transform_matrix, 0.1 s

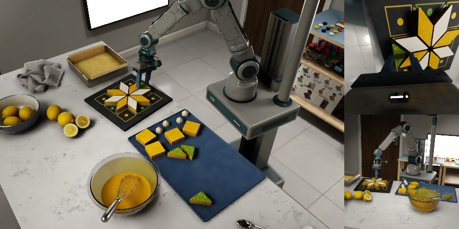R 471 -231 47, 23 7 -97, 93 26 24, 43. Base. Camera 975 954 1004, -36 -65 -67, -87 49 1
matrix: -0.274 0.935 0.226 0.471 0.962 0.265 0.070 -0.231 0.006 0.236 -0.972 0.047; gripper: 0.043
base: 0.000 0.000 0.000

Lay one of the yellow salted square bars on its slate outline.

matrix: -0.274 0.935 0.226 0.473 0.962 0.264 0.070 -0.230 0.006 0.236 -0.972 0.047
